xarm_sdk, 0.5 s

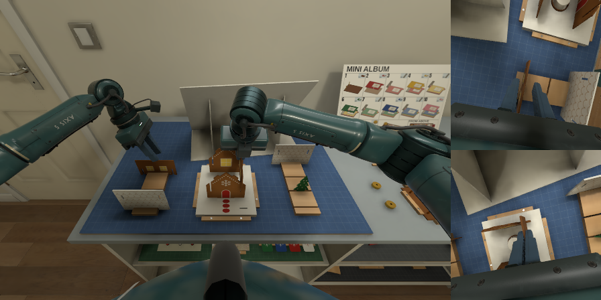R 493 -45 126, 33 0 -94, -1 -100 0, 2. L 520 217 105, -4 -34 -94, -100 1 4, 24. Base. Head 0 43. Camera 112 0 502, 73 0 -68, 0 -100 0
right.set_servo_cartesian([493.4, -44.7, 125.7, 179.9, -19.5, -0.4])
right.set_gripper_position(14)
left.set_servo_cartesian([520.2, 216.7, 104.7, 177.3, -19.8, -89.4])
left.set_gripper_position(188)
base.move(0.0, 0.0, 0.0)
head.move(0.0, 43.0)

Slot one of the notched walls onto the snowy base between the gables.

right.set_servo_cartesian([493.3, -44.6, 113.2, 179.9, -19.5, -0.4])
right.set_gripper_position(3)
left.set_servo_cartesian([520.2, 216.4, 104.8, 177.3, -19.8, -89.4])
base.move(-0.1, -0.1, 0.0)
head.move(0.1, 42.9)
